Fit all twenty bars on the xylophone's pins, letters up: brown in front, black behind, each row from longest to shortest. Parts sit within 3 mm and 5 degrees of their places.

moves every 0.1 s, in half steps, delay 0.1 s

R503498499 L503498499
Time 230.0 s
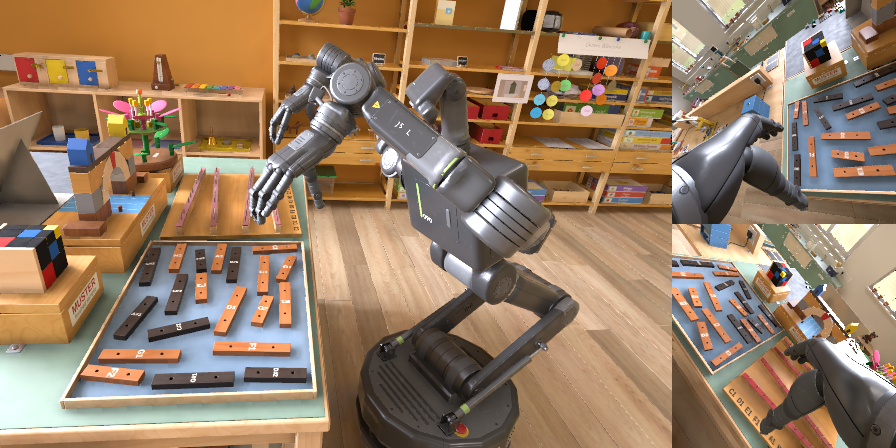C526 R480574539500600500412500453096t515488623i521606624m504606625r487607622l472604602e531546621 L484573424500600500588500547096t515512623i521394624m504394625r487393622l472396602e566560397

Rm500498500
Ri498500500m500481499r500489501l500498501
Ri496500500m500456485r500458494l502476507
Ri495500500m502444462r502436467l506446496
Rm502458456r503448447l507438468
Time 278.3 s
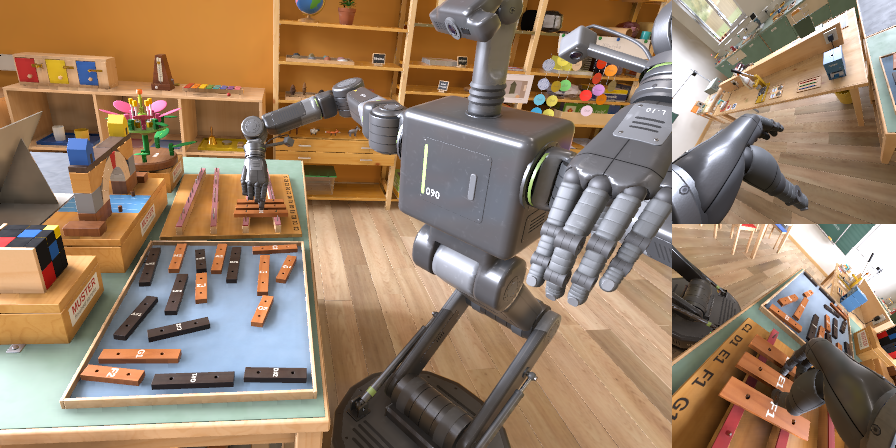C526 R453628548500600500517500401014t514526624i515566626m506544568r490541560l478540555e516553583 L555542336500600500577500564096t515512623i521394624m504394625r487393622l472396602e625551338

R505452485t500494500i499506500
R509438467t500498500m500500501r500500501l500500501
R520440436500498500500t501502500i500500499m500500502r500499503l500500502
R529456412i500498500r500498503
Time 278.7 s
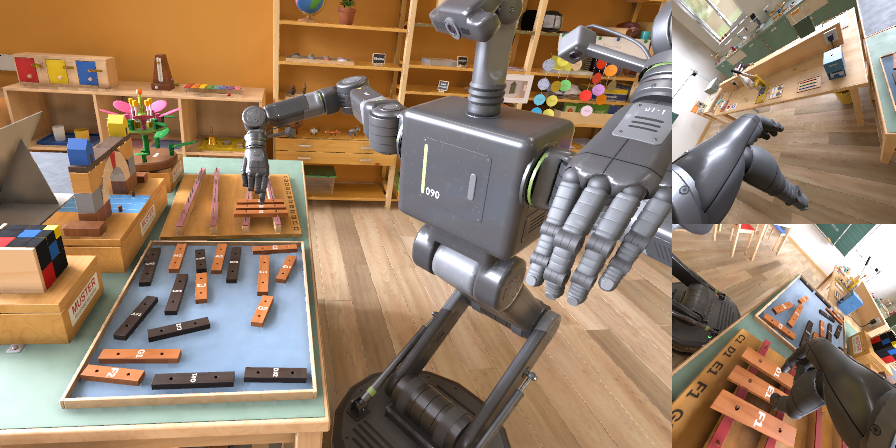C526 R455618542499600500517501402021t514522624i515571625m506544569r490541561l478540556e519550584 L555542336500600500577500564096t515512623i521394624m504394625r487393622l472396602e625551338

R534474397500496500500t500503500m500500502r500499503
R537490391498496499500t500502500m500500502r500500502l500500502
R538504389498496499500m500500502r500500502
R535514395498496499500m500500502r500500502
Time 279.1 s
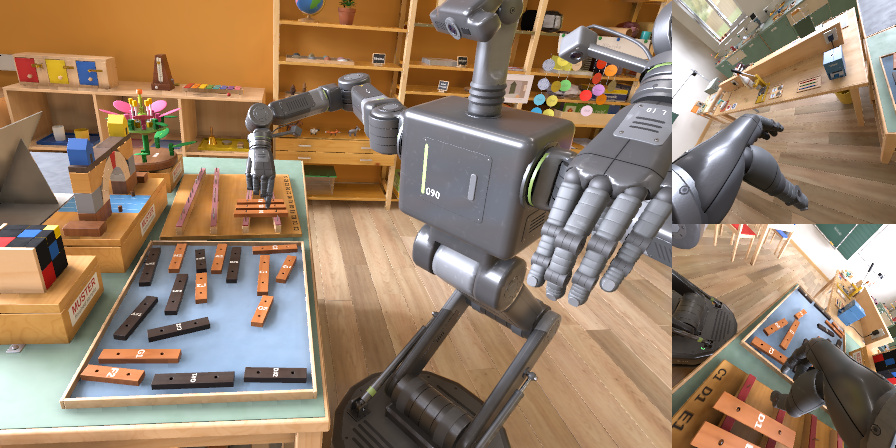C526 R463616521500600500520500402017t515525624i515570626m506543571r490540564l478540558e517549583 L555542336500600500577500564096t515512623i521394624m504394625r487393622l472396602e625551338

R533532398m500500502l501500501e457508488
R529550412500498500500m500500502l501499501e448512484
R520560436500498500500m500500502
R513560460m500500502
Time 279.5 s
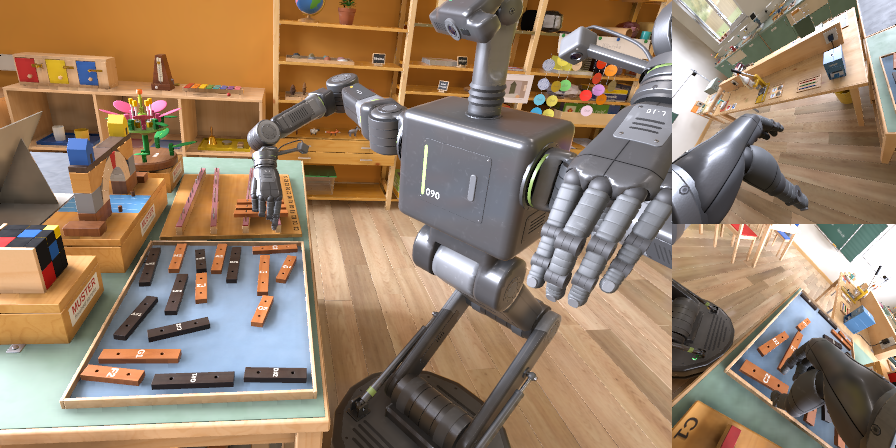C526 R468624504500600501522501402017t515525624i515570626m506543573r490540566l479539559e507550580 L555542336500600500577500564096t515512623i521394624m504394625r487393622l472396602e625551338

R507548481
R503530495
R500512500
hold
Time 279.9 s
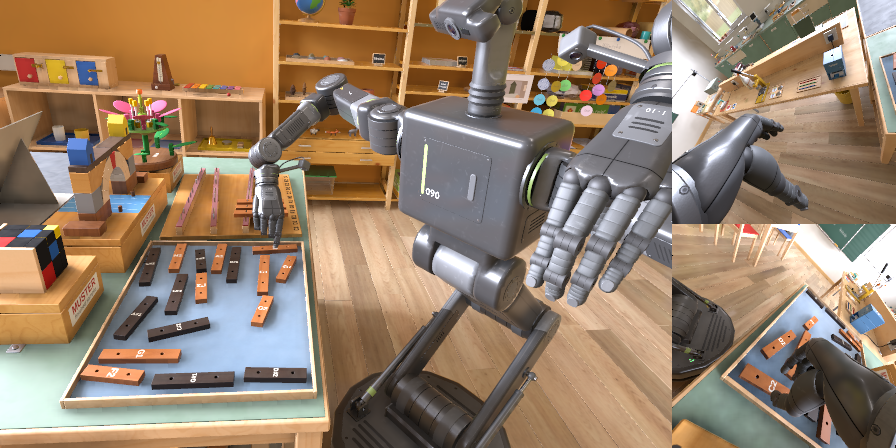C526 R469632501500600500522500402017t515525624i515570626m506543574r490540566l479539559e503551579 L555542336500600500577500564096t515512623i521394624m504394625r487393622l472396602e625551338

hold
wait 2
R501512498
R501524498
R501530498
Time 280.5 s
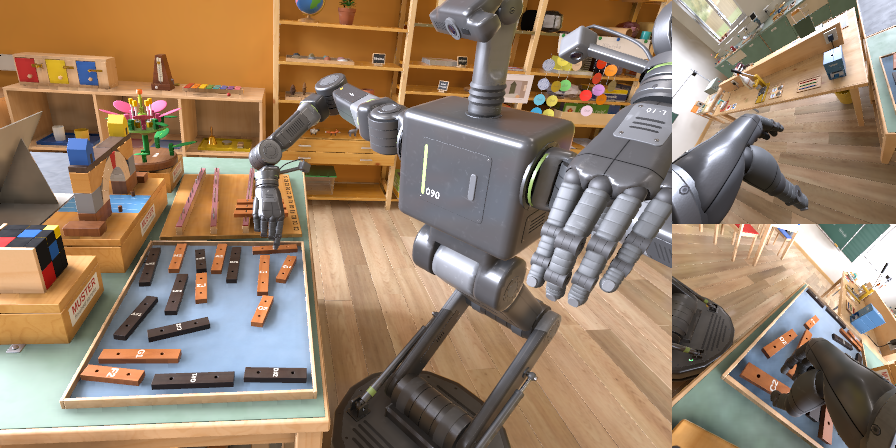C526 R469634501500600500522500402017t515525624i515570626m506543574r490540566l479539559e502551578 L555542336500600500577500564096t515512623i521394624m504394625r487393622l472396602e625551338

R500524500
hold
R500504500
hold
